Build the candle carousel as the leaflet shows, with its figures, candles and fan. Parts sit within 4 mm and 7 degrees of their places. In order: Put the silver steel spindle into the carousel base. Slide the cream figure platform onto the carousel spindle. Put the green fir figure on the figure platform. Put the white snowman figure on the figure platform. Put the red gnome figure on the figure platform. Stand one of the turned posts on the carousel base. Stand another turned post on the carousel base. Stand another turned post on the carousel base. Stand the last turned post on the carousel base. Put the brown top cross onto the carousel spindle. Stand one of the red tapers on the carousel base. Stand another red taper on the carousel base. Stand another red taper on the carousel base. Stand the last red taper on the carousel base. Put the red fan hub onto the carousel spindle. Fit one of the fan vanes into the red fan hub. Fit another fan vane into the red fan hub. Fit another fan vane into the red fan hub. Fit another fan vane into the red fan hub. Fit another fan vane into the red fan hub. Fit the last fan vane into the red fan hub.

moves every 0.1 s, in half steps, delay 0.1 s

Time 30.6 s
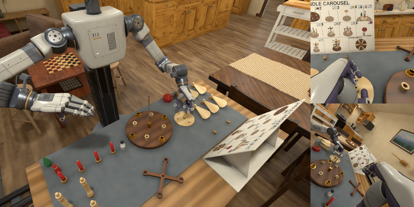C543 R430613356540591507590459516096t515488623i521606624m504606625r487607622l472604602e326603390 L538667417469585457420501561017t517475606i517431608m506457574r490459567l479461560e516658528

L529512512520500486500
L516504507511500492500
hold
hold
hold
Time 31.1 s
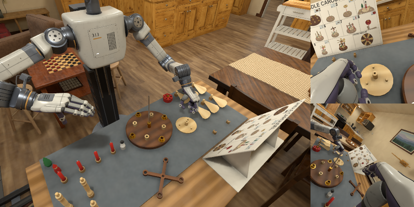C543 R430613356540591507590459516096t515488623i521606624m504606625r487607622l472604602e326603390 L545670420478593470420500561017t517475606i517431608m506457574r490459567l479461560e521655526

L499500496500498500500
L500500478500492500500
L501502457500484500500
L502502432500476500500
L504502420500470500500
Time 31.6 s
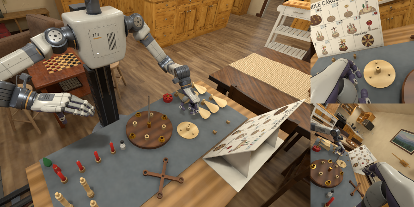C543 R431613356540591507590459516096t515488623i521606624m504606625r487607622l472604602e326603390 L545670416479593469417500556017t517475606i517431608m506457574r490459567l479461560e519656521

L503500424500472500500
L503500442500478500500
L502500471
L500500492500496498500
hold
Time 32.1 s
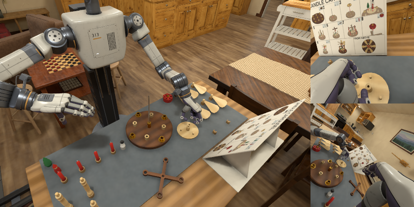C543 R430613356540591507590459516096t515488623i521606624m504606625r487607622l472604602e326603390 L546670399485593466408500538017t517475606i517431608m506457574r490459567l479461560e515655503

hold
hold
L499514496
L499528494
L496536493
